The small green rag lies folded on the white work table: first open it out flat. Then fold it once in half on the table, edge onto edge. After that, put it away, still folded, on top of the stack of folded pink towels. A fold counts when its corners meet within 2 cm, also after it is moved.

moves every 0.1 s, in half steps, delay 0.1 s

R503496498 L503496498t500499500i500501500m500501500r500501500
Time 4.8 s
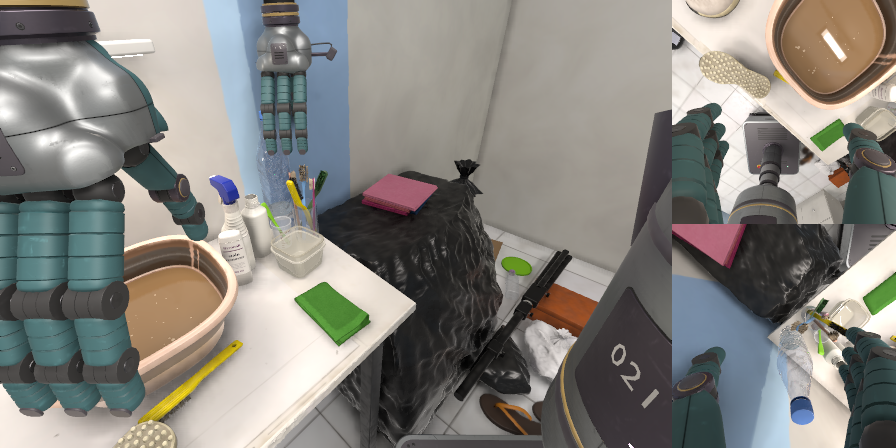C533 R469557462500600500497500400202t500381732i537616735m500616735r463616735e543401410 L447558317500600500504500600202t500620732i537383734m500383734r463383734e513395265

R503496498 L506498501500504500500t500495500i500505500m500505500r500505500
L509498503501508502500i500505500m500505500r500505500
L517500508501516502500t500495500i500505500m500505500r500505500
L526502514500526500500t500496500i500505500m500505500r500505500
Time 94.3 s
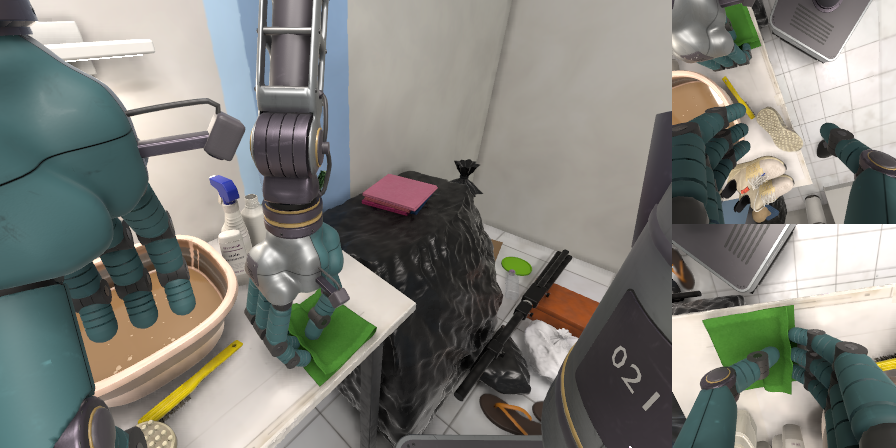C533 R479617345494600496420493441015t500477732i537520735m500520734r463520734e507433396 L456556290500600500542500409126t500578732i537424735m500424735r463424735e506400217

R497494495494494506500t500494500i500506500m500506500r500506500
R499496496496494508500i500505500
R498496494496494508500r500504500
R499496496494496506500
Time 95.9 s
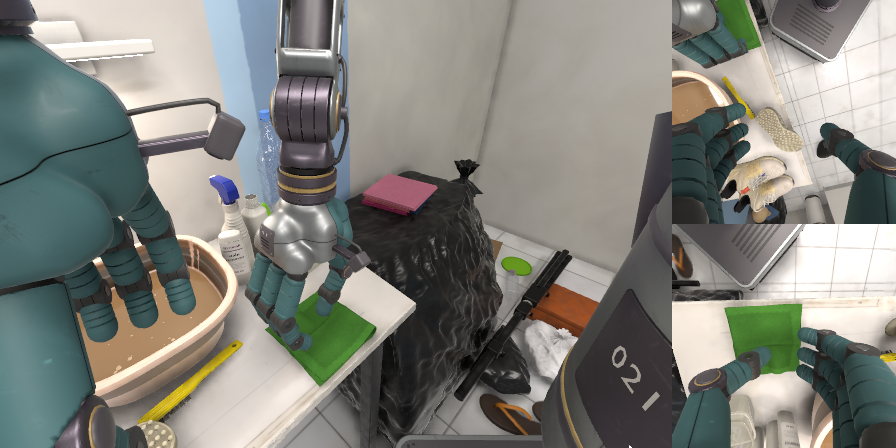C533 R484606351494600495427492432045t500462732i537535735m500535734r463535735e514417395 L456556290500600500542500409126t500578732i537424735m500424735r463424735e506400217

R519488514507498493500
R508494504
hold
hold
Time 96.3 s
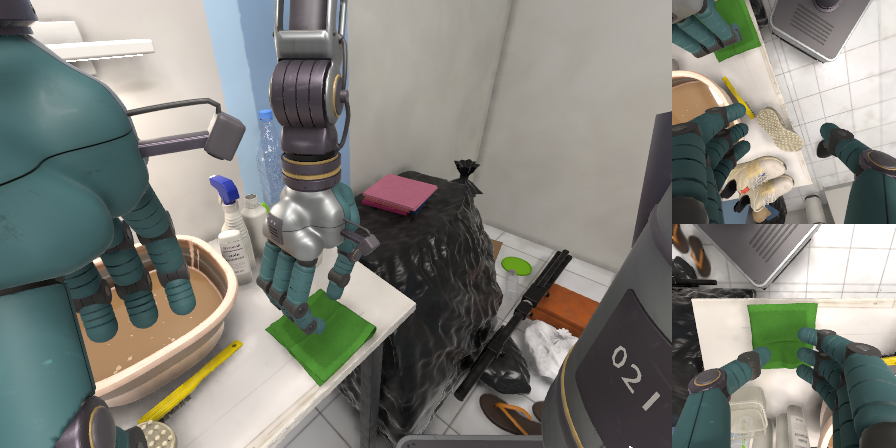C533 R487604354497600498428496431045t500462732i537535735m500535734r463535735e515415394 L456556290500600500542500409126t500578732i537424735m500424735r463424735e506400217

R503514498
R506532501e479540509
R508554504e472560511
R506562506e472568516
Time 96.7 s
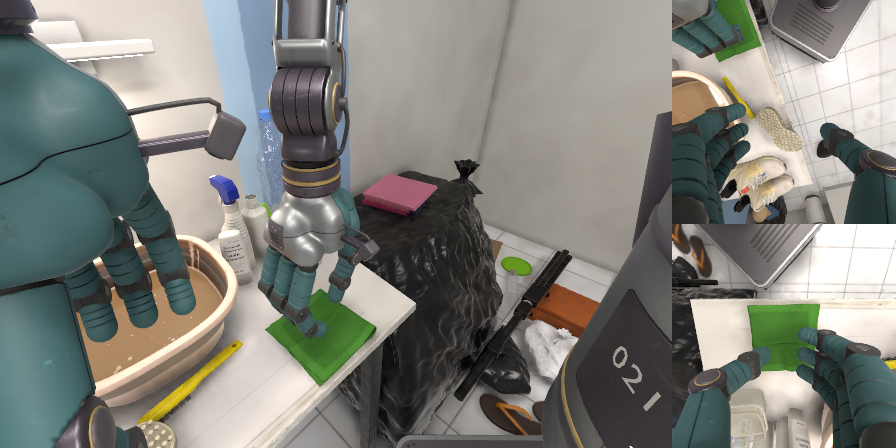C533 R488609354498600498428497431045t500462732i537535735m500535734r463535735e511422395 L456556290500600500542500409126t500578732i537424735m500424735r463424735e506400217

R504554502e477562515
R503536501e484544513
R503518501e492528510
R504510499
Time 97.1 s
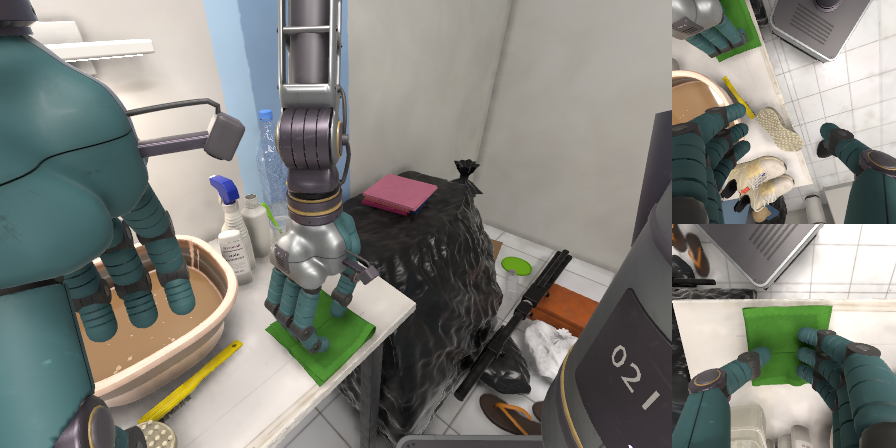C533 R488619355498600498428497431045t500462732i537535735m500535734r463535735e508430397 L456556290500600500542500409126t500578732i537424735m500424735r463424735e506400217

R507504503
R513504508 L502498499
R522504519t500498501
R533504529r500499500
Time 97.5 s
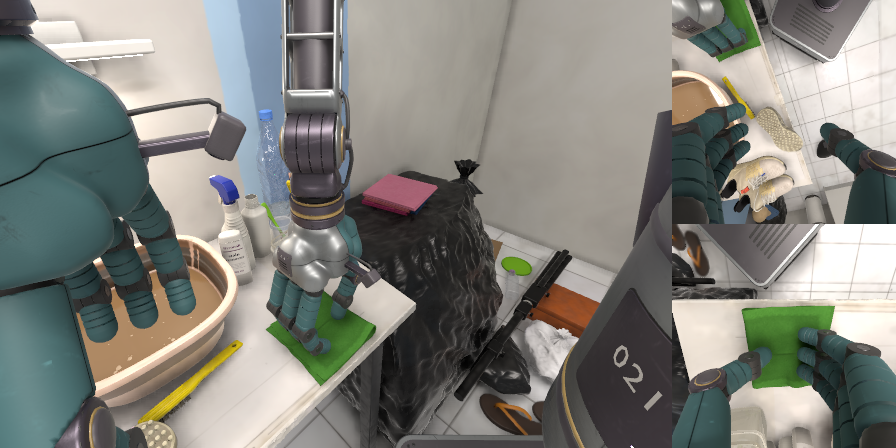C533 R489620356498600498428497430043t500465731i537536735m500536734r463536735e508431398 L456556290500600500542500409126t500578732i537424735m500424735r463424735e506400217

R539502534t500496502
R543502536t500495502i500499499
R543504536t500494502m500499500e526508536
R542504535e526508536
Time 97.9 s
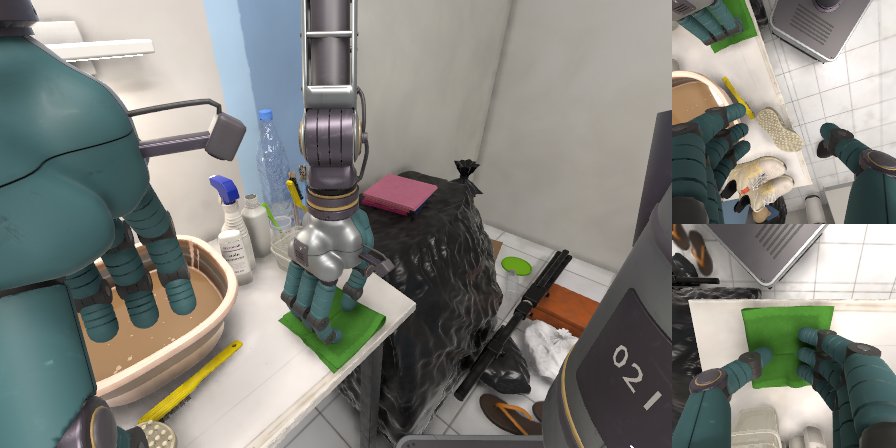C533 R495620362498600498428497431042t500465731i537536735m500536734r463536735e513431403 L456556290500600500542500409126t500578732i537424735m500424735r463424735e506400217

R542502535t500493502e526508533
R541504537t500492502r500499500e525506534
R542504535e526506533
R542502535t500492503i500500501e528506532
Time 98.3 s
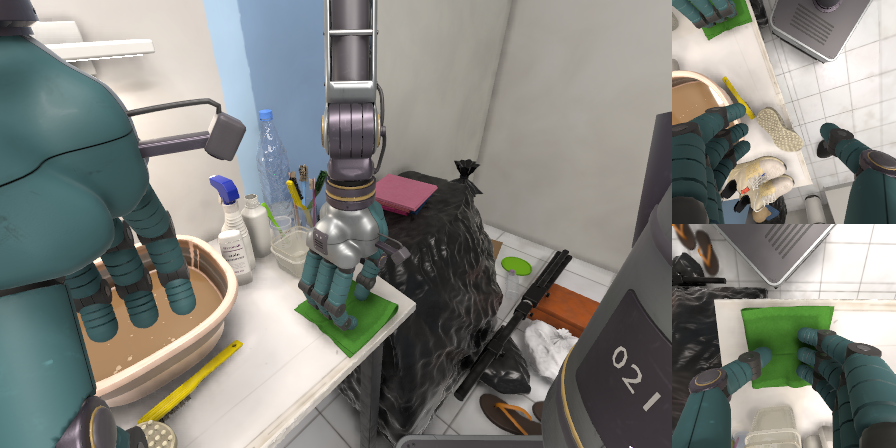C533 R503620369498600498428497430042t500464731i537535734m500535734r463535735e519430410 L456556290500600500542500409126t500578732i537424735m500424735r463424735e506400217

R542504535t500493502e529506533
R540504536t500492502e528506532
R539504534e530506531
R538504532t500493502e529508529
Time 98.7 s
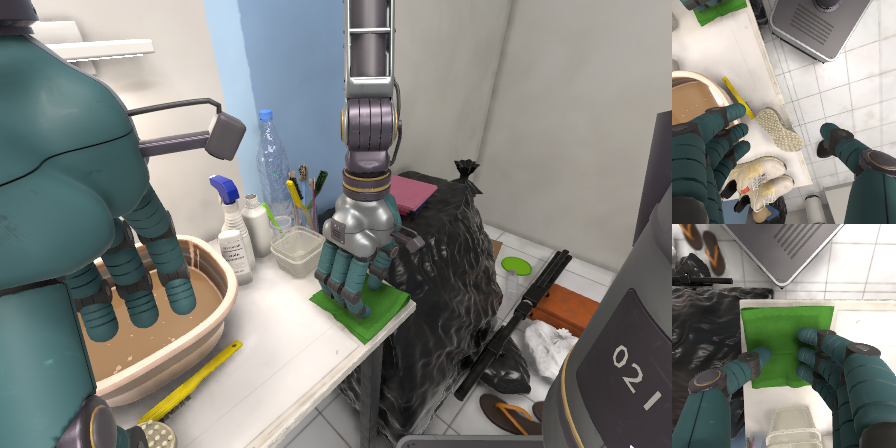C533 R511620377498600499428497430044t500462732i537535735m500535734r463535735e526430417 L456556290500600500542500409126t500578732i537424735m500424735r463424735e506400217

R531504525e524508525
R521504517e514508517
R513504508i500500499e507508510
Re503510508
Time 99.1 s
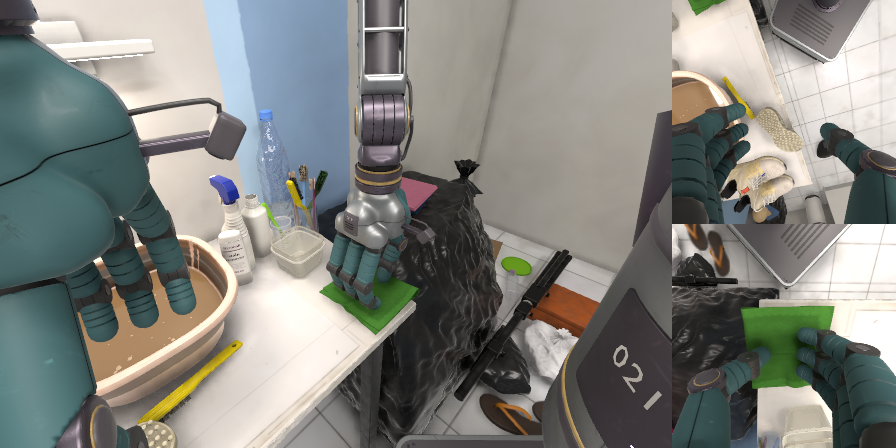C533 R515620381498600499428497430045t500462732i537535735m500535734r463535735e529429420 L456556290500600500542500409126t500578732i537424735m500424735r463424735e506400217

Ri500501499
Ri500501500
Rr500501500
Rm500501500
hold
Rt500494502
hold
R504502499t500489502i500505501m500506501r500506500
R504496499t500487502m500507501r500507500
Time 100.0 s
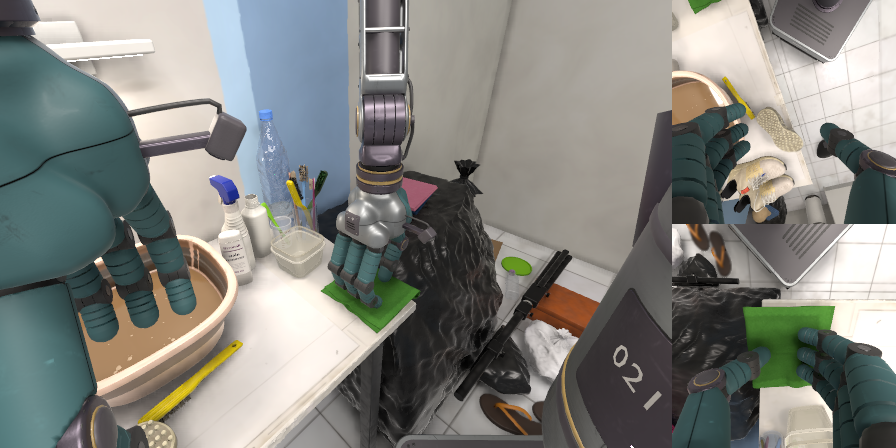C533 R516620381498600499428498431045t500462732i537535734m500535734r463535735e529429420 L456556290500600500542500409126t500578732i537424735m500424735r463424735e506400217

R503490501
R503478501498502501500t500488501i500505500m500508500r500506500
R504470499500508500500t500496500m500503500r500503500
R507470500500520500500t500503499r500501500e512478497
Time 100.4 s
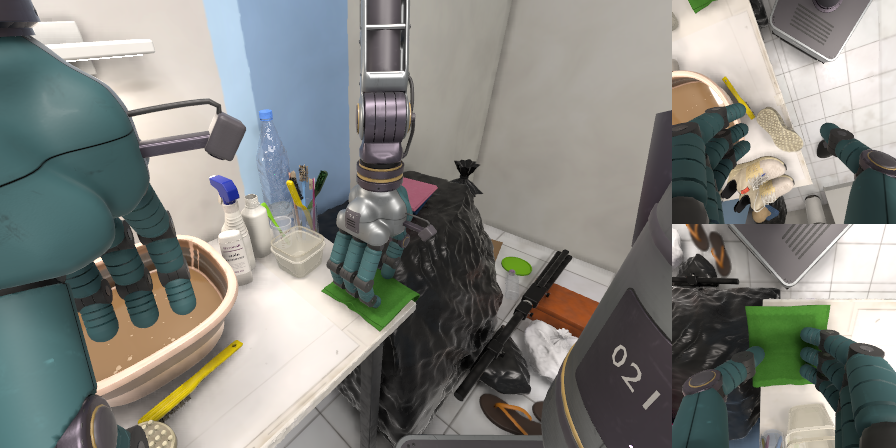C533 R516619382498600498428497431064t500450734i537540735m500542735r463542735e530427420 L456556290500600500542500409126t500578732i537424735m500424735r463424735e506400217

R507478503501536497500t500506498e515488505
R510484508502554496500e518498512
R513488508502564496500t500504499e521504517
R514490507501570494500e522506519
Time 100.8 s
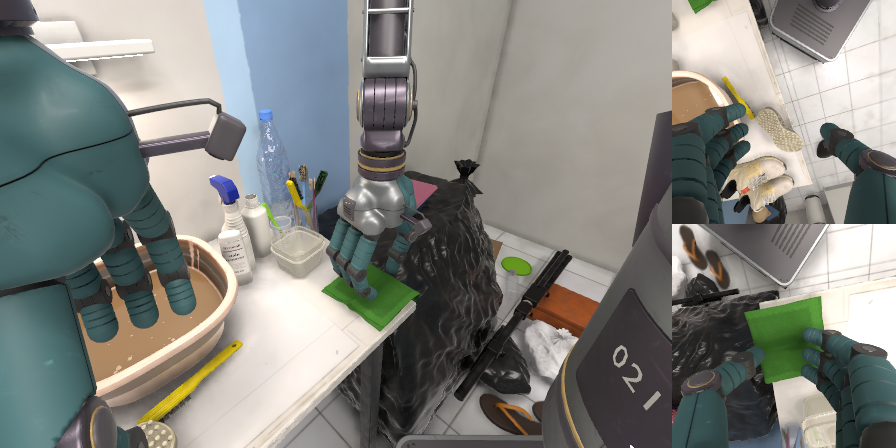C533 R517614383499600500413499450064t500452732i537543735m500544735r463544735e534424421 L456556290500600500542500409126t500578732i537424735m500424735r463424735e506400217

R514492507501570494500
R514492510499570496500
R514490510499570496500e525502520
R514490510499570496500e528502520
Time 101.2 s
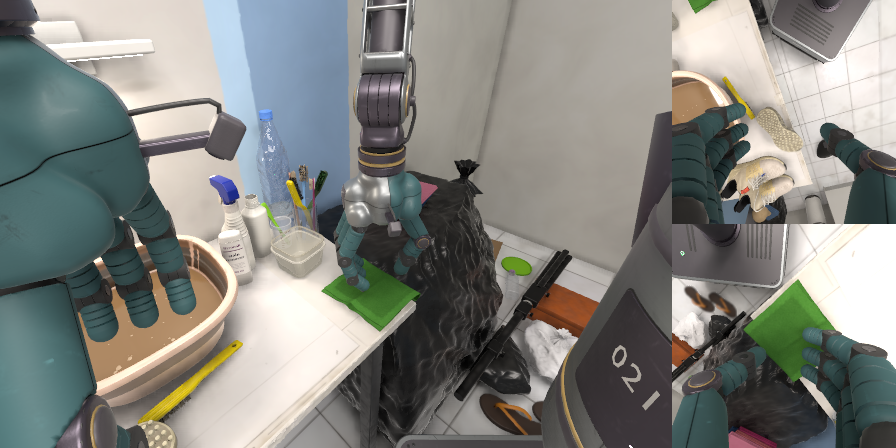C533 R520613385503600500400503506062t500454732i537543735m500544735r463544735e541424426 L456556290500600500542500409126t500578732i537424735m500424735r463424735e506400217

R514492510499570496500e527502518
R514492510498570497500e528502517
R515492512498570497500e531500518
R514490510496570498500e534500519
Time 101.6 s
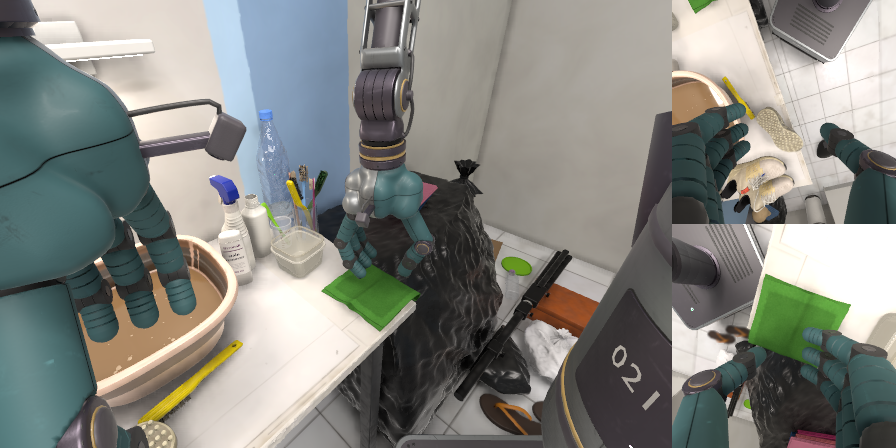C533 R522611387506600498413506548062t500454732i537543735m500544735r463544735e545424428 L456556290500600500542500409126t500578732i537424735m500424735r463424735e506400217

R514492510496570498500e533500517
R515490512496570498500e538498518
R517492511494570499500e541498519
R517490511494570499500e543498517
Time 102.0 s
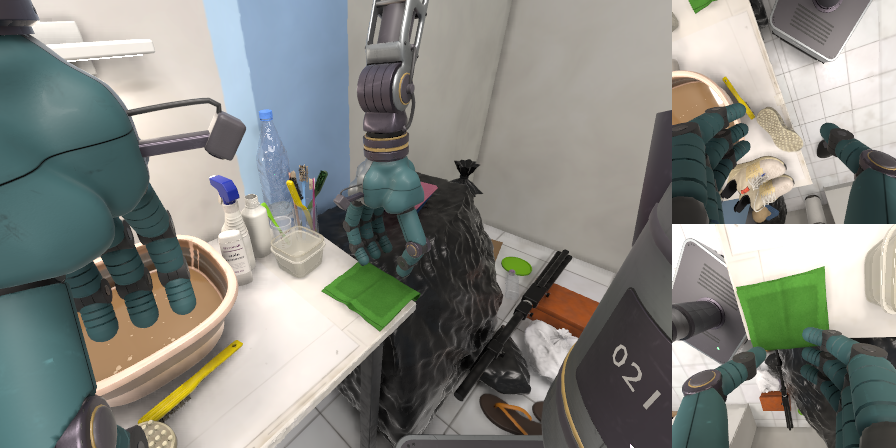C533 R525610390505600492454510588062t500454732i537543735m500544735r463544735e555423433 L456556290500600500542500409126t500578732i537424735m500424735r463424735e506400217

R517490511494570499500e543498517
R517494511490568499500e548500519
R514496510487562502500e552504521
R513498508483546504500
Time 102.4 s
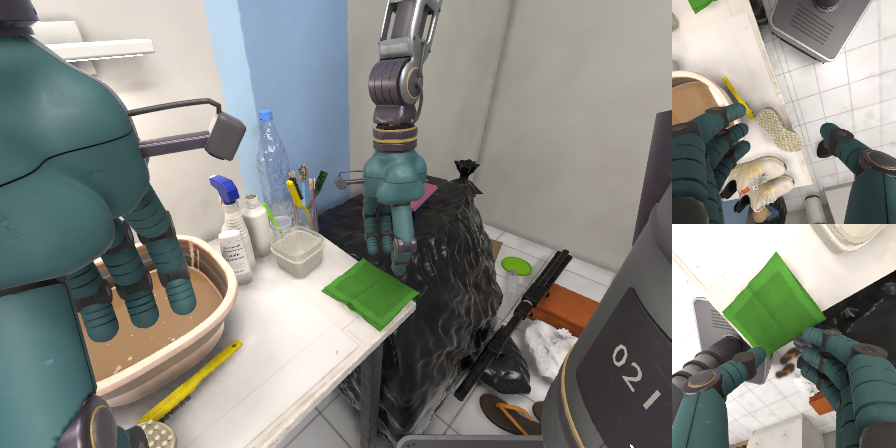C533 R528609392501599486496514599062t500454732i537543735m500544735r463544735e562422435 L456556290500600500542500409126t500578732i537424735m500424735r463424735e506400217

R509500506482532505500
R508502504480526506500e576534536
R508504504480524506500e595548543
R508504504479524509500e612556543
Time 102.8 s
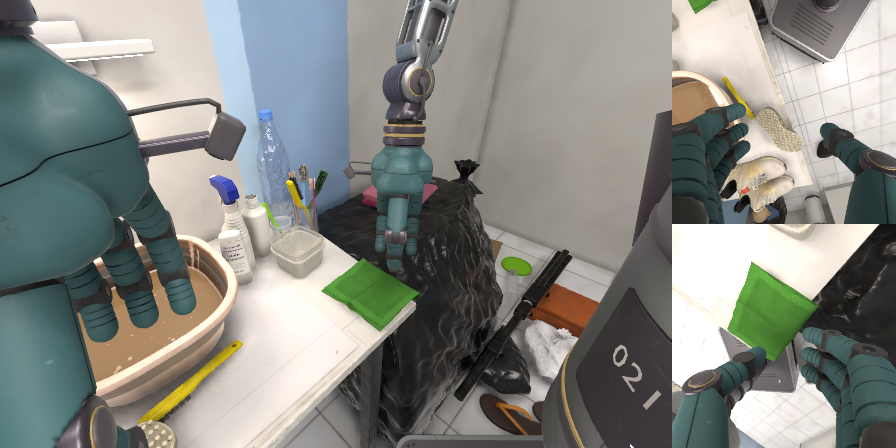C533 R529609394494596474523526594061t500454732i537543735m500544735r463544735e575424441 L456556290500600500542500409126t500578732i537424735m500424735r463424735e506400217

R507502503479522509500e622566540
R508502502481522510500
R507502503481520510500
R508504502480522513500
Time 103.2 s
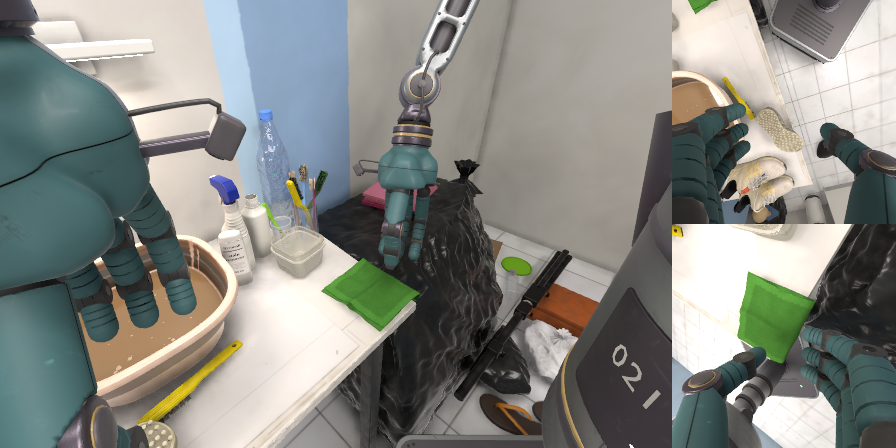C533 R530610395484591462538541583061t500454732i537543735m500544735r463544735e603438449 L456556290500600500542500409126t500578732i537424735m500424735r463424735e506400216

R509506503478524514500
R511506502478528517500
R511506502476530518500
R511508502475530521500
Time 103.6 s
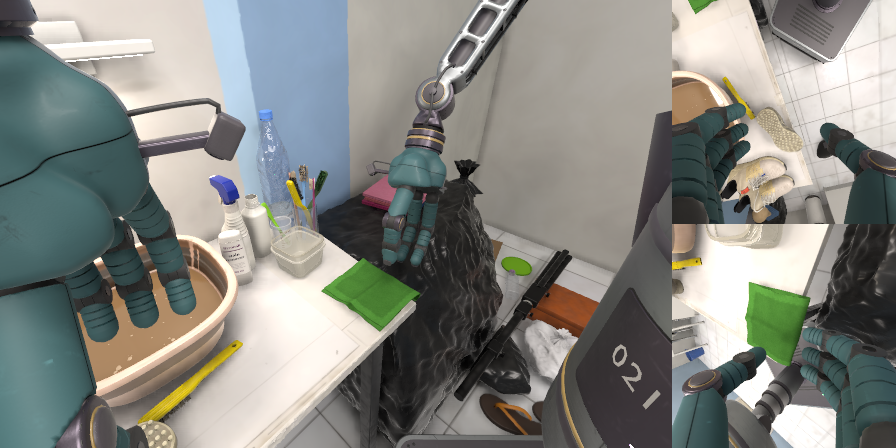C533 R531611395469583453547556568061t500454732i537543735m500544735r463544735e631455449 L456556290500600500542500409126t500578732i537424735m500424735r463424735e506400216

R511508502475532524500
R511508502476534525500e661632432
R512506500480532525500
R509506499486524519500
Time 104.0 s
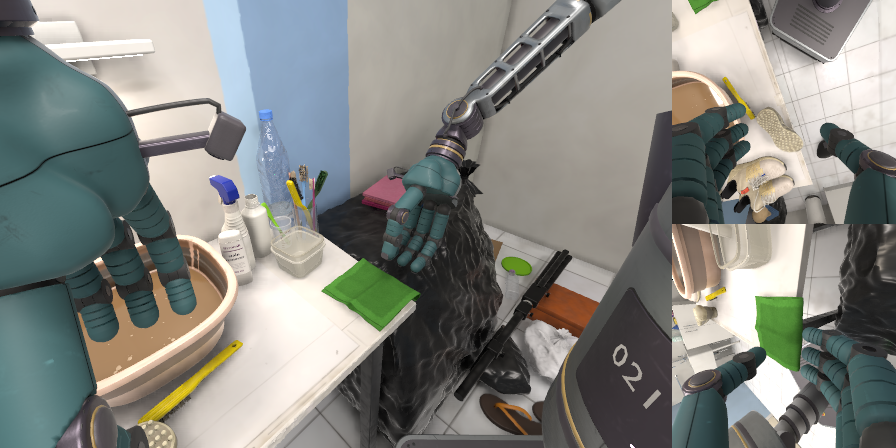C533 R532613396450570449550571549061t500454732i537543735m500544735r463544735e655473441 L456556290500600500542500409126t500578732i537424735m500424735r463424735e506400216

R504502499493514512500
hold
hold
R502498496500500500500
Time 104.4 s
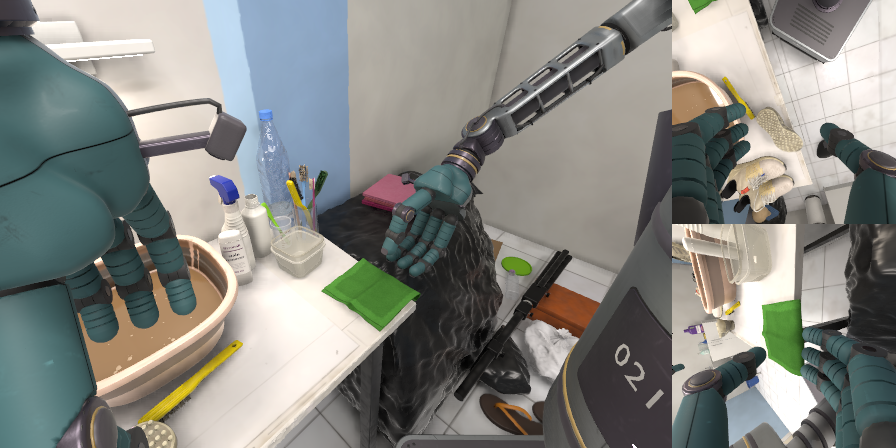C533 R533613397438562451548579538061t500454732i537543735m500544735r463544735e670486432 L456556290500600500542500409126t500578732i537424735m500424735r463424735e505400217

R502500496
R502510496
R499522496
R496534493
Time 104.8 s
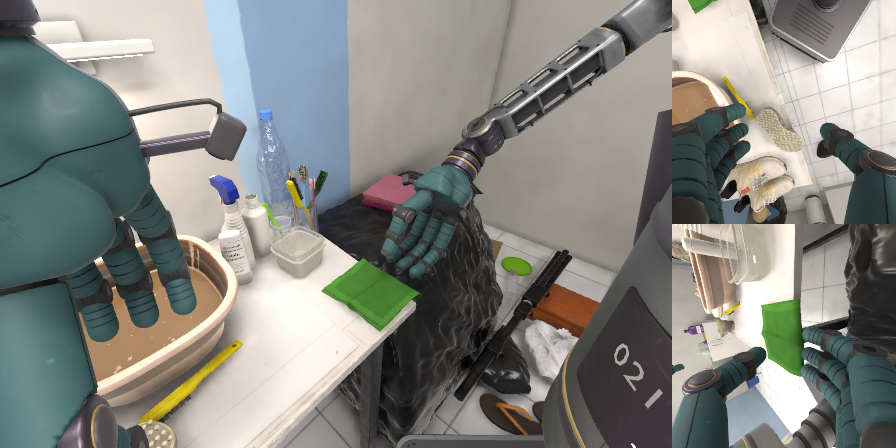C533 R533614397438562451548579538061t500454732i537543735m500544735r463544735e670487432 L456556290500600500542500409126t500578732i537424735m500424735r463424735e505400217

R491540489
R486538485
R482530480
R478516481
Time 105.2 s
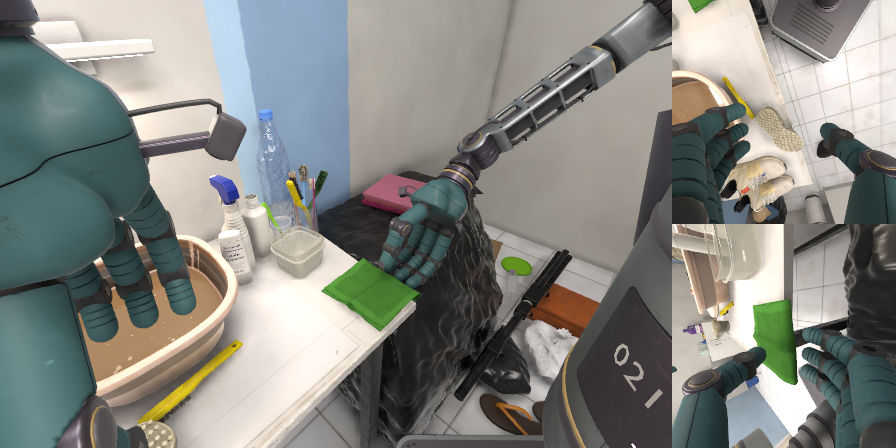C533 R531623394438561450548579538061t500454732i537543735m500544735r463544735e667497432 L456556290500600500542500409126t500578732i537424735m500424735r463424735e505400217

R477506479
R481498482
R486496485
R492496491
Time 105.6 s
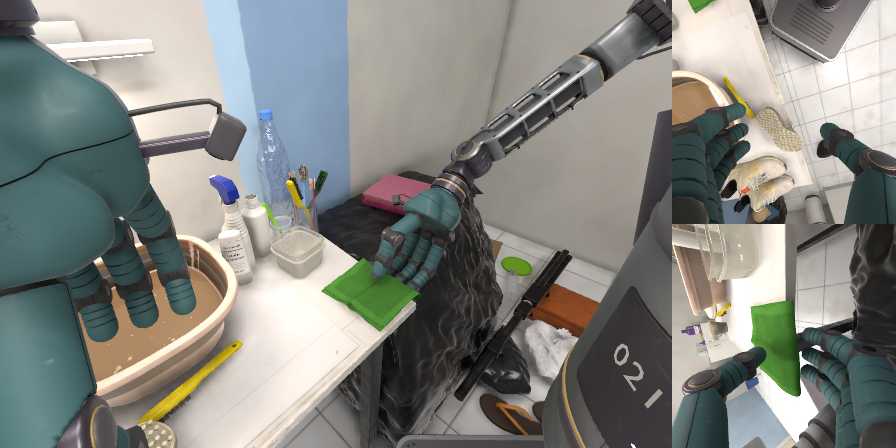C533 R526625391438561451548579538061t500454732i537543735m500544735r463544735e663498434 L456556290500600500542500409126t500578732i537424735m500424735r463424735e505400217

hold
hold
Rt500502500i500498500m500497500r500498500
Rt500503499m500497499
R501494497t500502500
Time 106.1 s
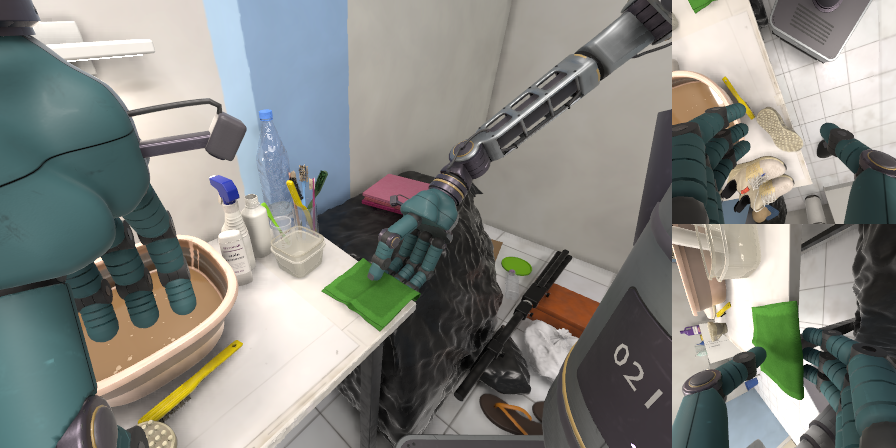C533 R525625390438562451548579538060t500455732i537543735m500543735r463543735e662498435 L456556290500600500542500409126t500578732i537424735m500424735r463424735e505400217

Rt500504499i500498499m500497499r500498499
Rt500508498i500496499m500496499r500496499
R503496501t500503500i500497500m500497500r500497500
Rt500504499i500497500r500498500
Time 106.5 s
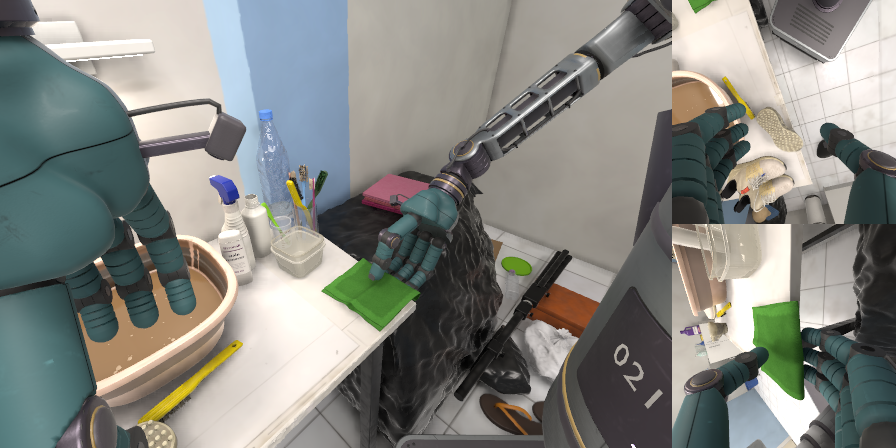C533 R525625390438562451548579538051t500460731i537540734m500539734r463540734e662497435 L456556290500600500542500409126t500578732i537424735m500424735r463424735e505400217

R506496501t500499502i500500501m500500501r500500501
Rt500503501i500496500m500496500r500496500
R506496501i500496500m500496500
R503494501t500505500i500495500m500495500r500495500
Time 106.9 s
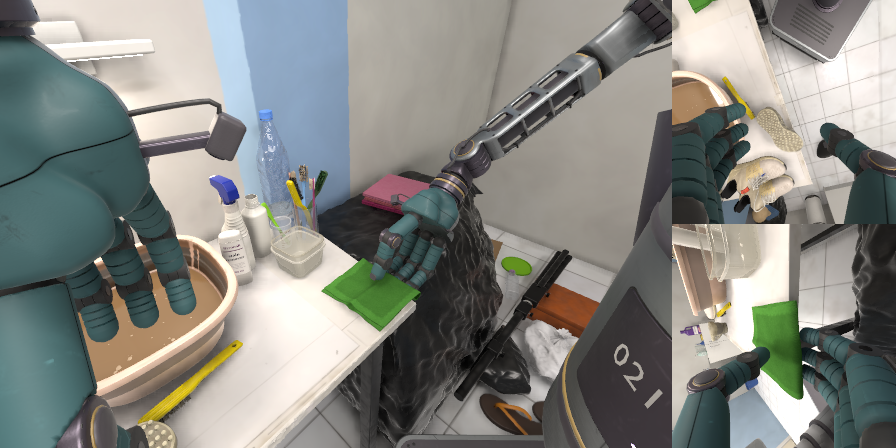C533 R526625391438562451548579538047t500461732i537537734m500537734r463538734e662497435 L456556290500600500542500409126t500578732i537424735m500424735r463424735e505400217

R504494502t500505500i500495500m500496500r500496500
Rt500505500i500496500m500496500r500496500
R506496501t500504500i500495500m500496500r500496500
R506496501t500505500i500495500m500496500r500496500
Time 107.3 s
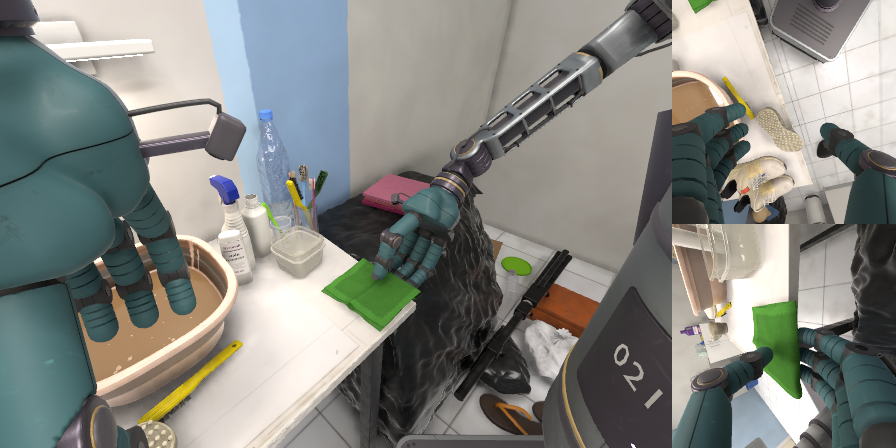C533 R526625391438562451548579538036t500467732i537531734m500532734r463533734e663497435 L456556290500600500542500409126t500578732i537424735m500424735r463424735e505400217

R506494501t500504500m500496500r500496500
Rt500504500i500495500m500496500r500496500
R504494499t500504500i500495500m500496500r500496500
Rt500504500m500496500r500496500
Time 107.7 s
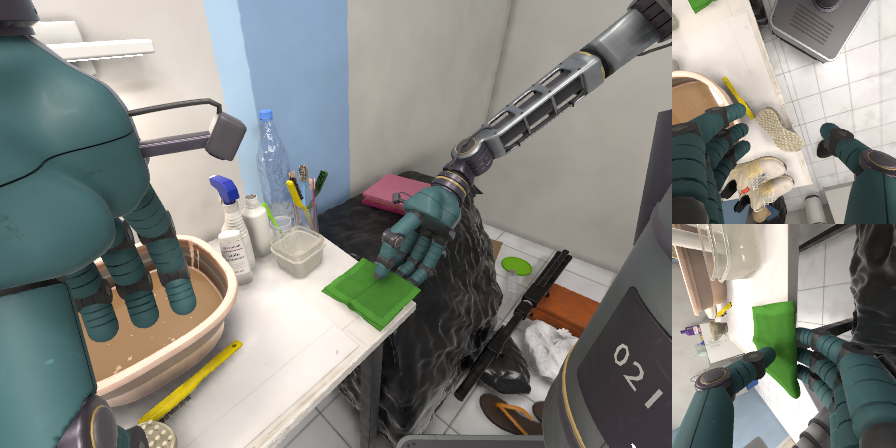C533 R527624392438562451548579538027t500471732i537526734m500527734r463528734e664497434 L456556290500600500542500409126t500578732i537424735m500424735r463424735e505400217

R506496501t500504500i500495500m500496500r500496500
R504496502t500504500i500495500m500496500r500496500
R504496502t500504500i500495500m500496500r500496500
R504494499t500504500i500495500m500496500r500496500
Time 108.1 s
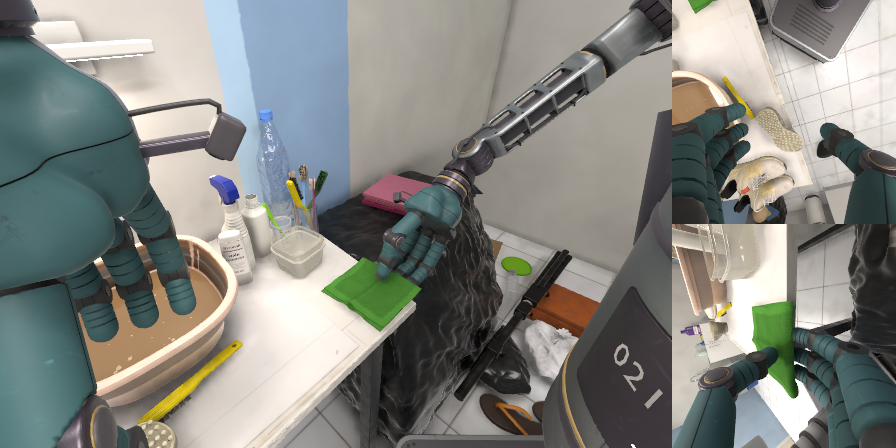C533 R528624392438562451548579538018t500476732i537520734m500522734r463523734e664496434 L456556290500600500542500409126t500578732i537424735m500424735r463424735e505400217

R504494499t500504500i500496500m500496500r500496500
R506494501t500504500i500495500m500496500r500496500
Rt500504500i500495500m500496500r500496500e497500502
R506496501t500504500i500495500m500496500r500496500
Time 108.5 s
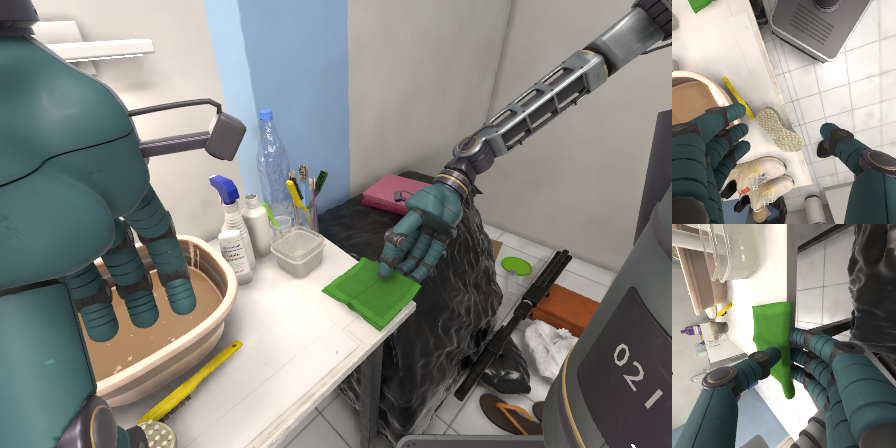C533 R528624393438562451548579538009t500480732i537515735m500518734r463519734e665496434 L456556290500600500542500409126t500578732i537424735m500424735r463424735e505400217

R503494501t500504500i500495500m500496500r500496500
Rt500504500i500495500m500496500r500496500
R502494499t500504500i500495500m500495500r500496500
Rt500505500i500495500m500495500r500496500
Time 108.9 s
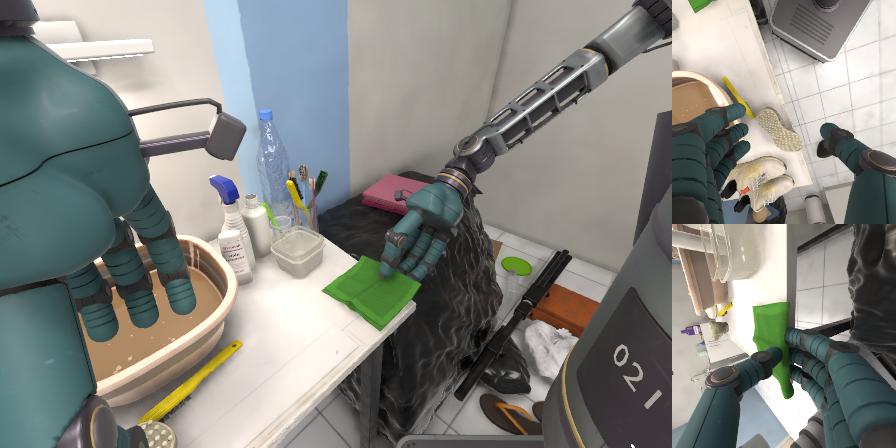C533 R528623393438562451548579538003t500484732i537509735m500515735r463514734e665495434 L456556290500600500542500409126t500578732i537424735m500424735r463424735e506400217

Rt500506500m500494500r500496500
Rt500501499m500498499r500495500
Rr500495500
Rr500495500
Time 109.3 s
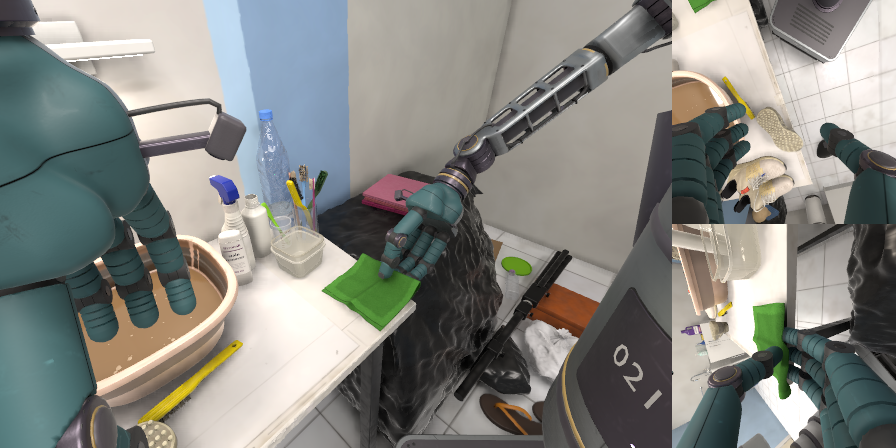C533 R529623393438562451548579538003t500484733i537506735m500514736r463510734e665495434 L456556290500600500542500409126t500578732i537424735m500424735r463424735e506400217

Rt500507497i500498499m500495498r500499499
Rt500515494i500494497m500491497r500496498
Rt500523490i500490495m500487495r500493496
Rt500524489i500490495m500485494r500492496
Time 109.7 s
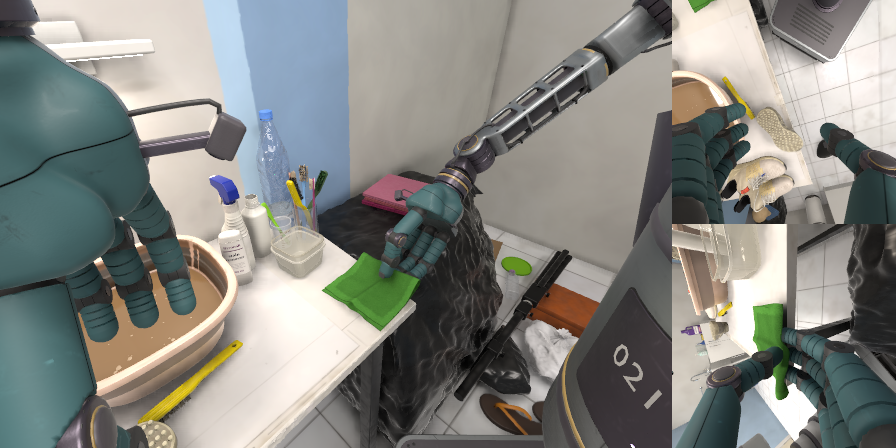C533 R529623393438562451548579538001t500485732i537502733m500515735r463506733e665495434 L456556290500600500542500409126t500578732i537424735m500424735r463424735e506400217

Ri500494497
hold
Ri500499500
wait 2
R502492499
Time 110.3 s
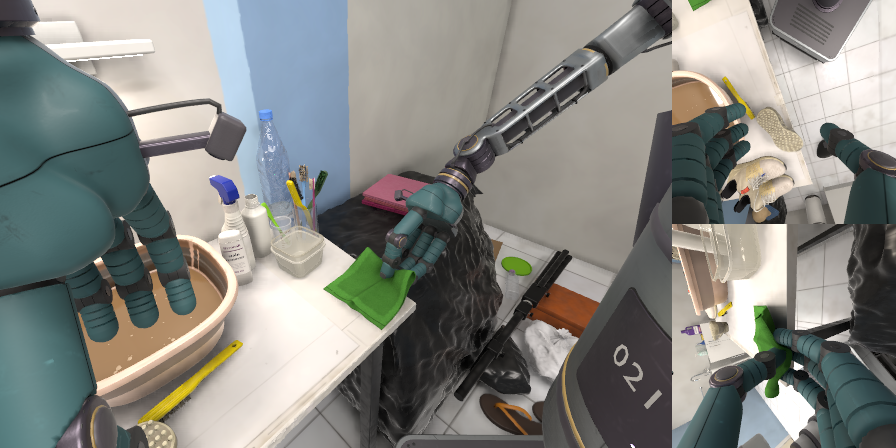C533 R528623393438562451548579538001t500489731i537495730m500518736r463499730e665495434 L456556290500600500542500409126t500578732i537424735m500424735r463424735e506400217

R502486499t500516492i500501501m500483494r500502501
R502480499t500513494i500503502m500485495r500503502
R504474499t500511495i500503502r500504502
R506466501t500510495i500503501m500486495
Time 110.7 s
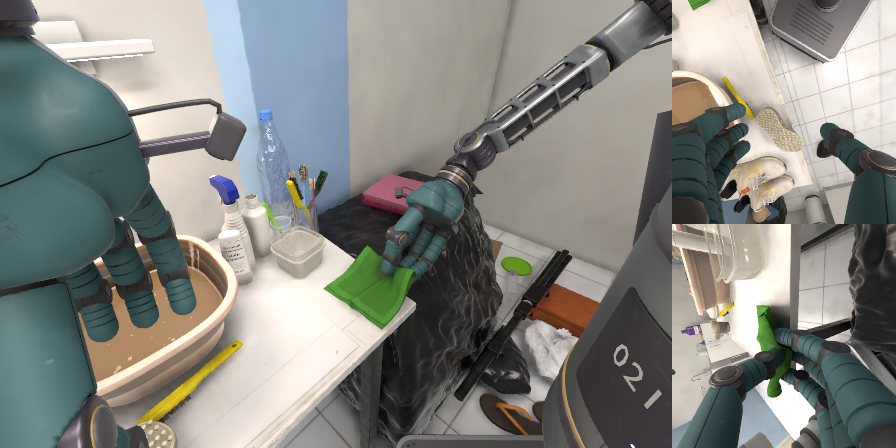C533 R529621393438562451548579538001t500489731i537496731m500518736r463501731e665493434 L456556290500600500542500409126t500578732i537424735m500424735r463424735e506400217

R506460501502500499500t500509496m500487496r500503501
R506454501504500495500i500502501e482436519
R507448503506500491500t500508496
R507440503507498488500
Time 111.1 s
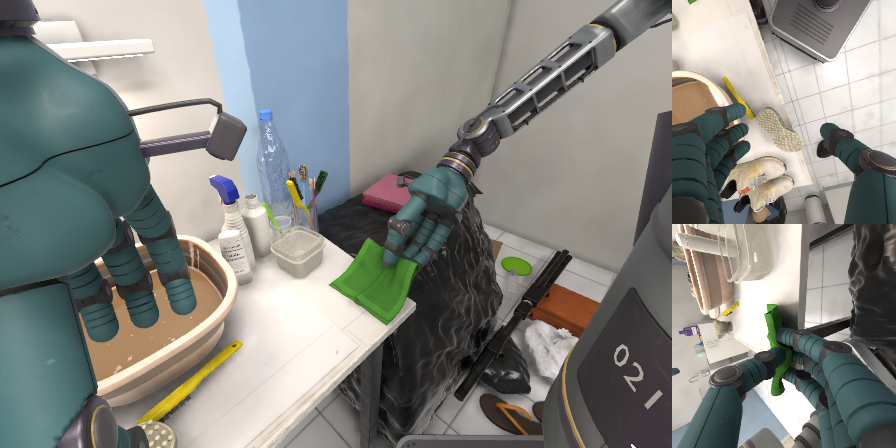C533 R530613394440565453551576540001t500489731i537499732m500518736r463504732e665484436 L456556290500600500542500409126t500578732i537424735m500424735r463424735e506400217

R508436504508498487500i500501500m500488496
R509436506510498489500
R512436507510498489500t500508497
R514436510508498487500r500501500
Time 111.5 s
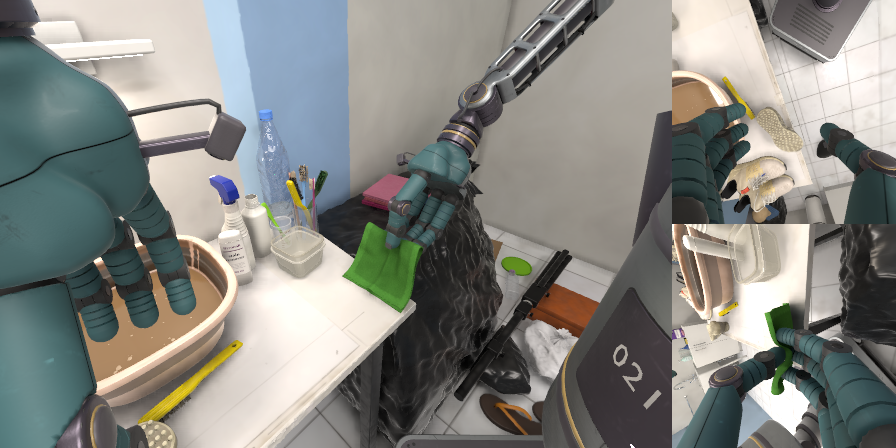C533 R531601395446573458557568545001t500489731i537500732m500518736r463504732e656460440 L456556290500600500542500409126t500578732i537424735m500424735r463424735e506400217

R513436513508500487500t500507497e446382495
R513438513508500487500e451390487
R512444511508498490500e459406481
R510456508504498492500e470434484
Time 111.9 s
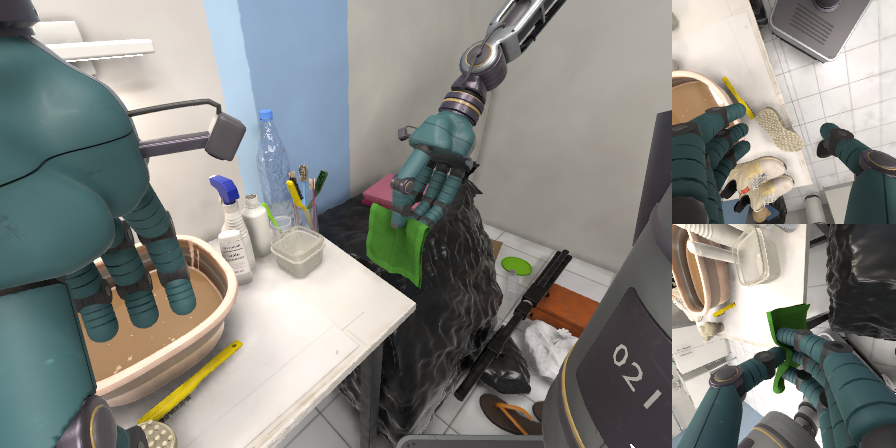C533 R534589398453581464564559550001t500489731i537500732m500518737r463505732e645434439 L456556290500600500542500409126t500578732i537424735m500424735r463424735e506400217

R509470506504498495500e485462488
R504484502e498488497
hold
hold
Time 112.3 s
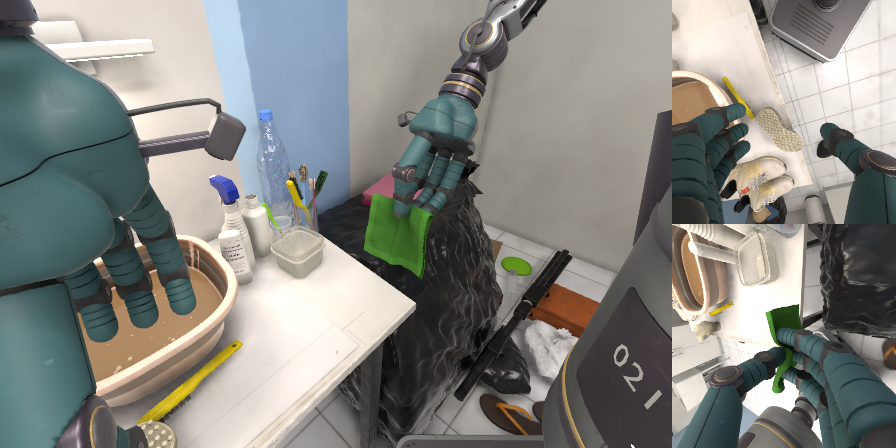C533 R535584400457583465565555552001t500489731i537500732m500518737r463505732e640423436 L456556290500600500542500409126t500578732i537424735m500424735r463424735e506400217

hold
hold
hold
hold
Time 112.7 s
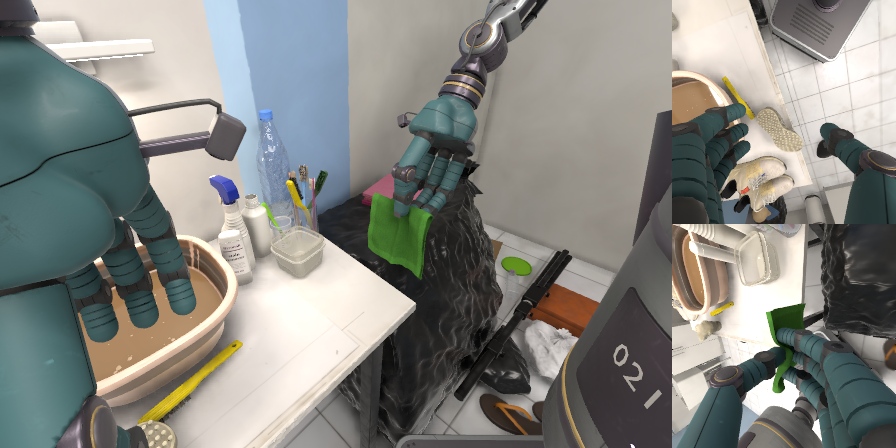C533 R535584400456583465565556552001t500489731i537500732m500518737r463505732e641424436 L456556290500600500542500409126t500578732i537424735m500424735r463424735e506400217

hold
hold
hold
hold
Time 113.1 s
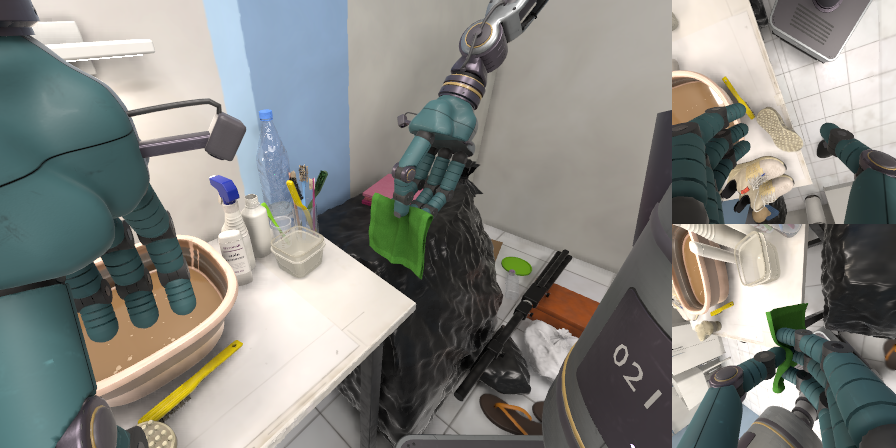C533 R535584400456583465565556552001t500489731i537500732m500518737r463505732e641424436 L456556290500600500542500409126t500578732i537424735m500424735r463424735e506400217

hold
hold
hold
hold
